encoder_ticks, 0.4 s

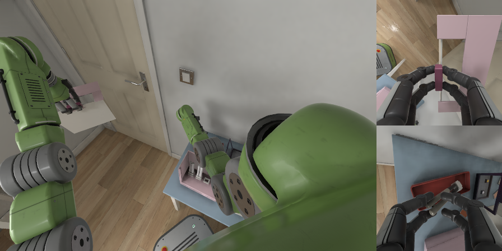R joints 16 12 42 25 123 111 -87, 479 -401 86, -29 -29 -91, -74 -54 41, 12, tips 19 -17 143, 18 10 141, -18 11 141, -18 -13 142. L joints -9 52 40 29 130 133 -48, 725 103 468, 27 -3 -96, 95 -12 27, 8, tips 18 10 146, 18 -14 146, -18 -13 146, -18 12 146. Torso joints 779. Base. Head -34 52. Camera 99 -43 899, 51 -34 -79, -56 -83 0
2224,2186,2522,2336,3447,3313,1058,12,19,-17,143,18,10,141,-18,11,141,-18,-13,142,1951,2639,2506,2380,3528,3565,1501,8,18,10,146,18,-14,146,-18,-13,146,-18,12,146,779,0,0,2048,1662,2639

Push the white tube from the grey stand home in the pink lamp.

2278,2095,2580,2448,3405,3428,1361,27,19,-23,147,18,24,147,-18,23,147,-18,-24,147,1951,2639,2506,2381,3529,3564,1501,0,18,-17,130,19,21,125,-17,20,127,-17,-18,130,779,0,0,2048,1663,2639
